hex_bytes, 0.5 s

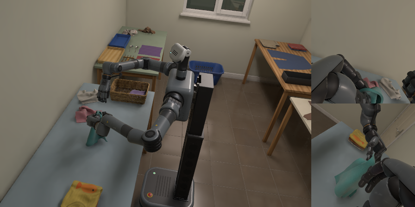R -259 1007 1465, 0 100 1, -22 1 -97, 39, tips 16 19 124, 26 75 125, 6 75 125, -15 75 121. L -295 1037 1306, 14 33 93, 99 -9 -12, 0, tips 16 -38 124, 24 -50 125, 6 -50 125, -13 -48 121. Base. Camera 2098, 5 57 82, 100 -9 0

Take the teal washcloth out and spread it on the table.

7FD7E27CF7F880D8809858008008008008008008008008008008008008367F77F377F7DC7DFFFF800800800800800800800800800800800800800800800
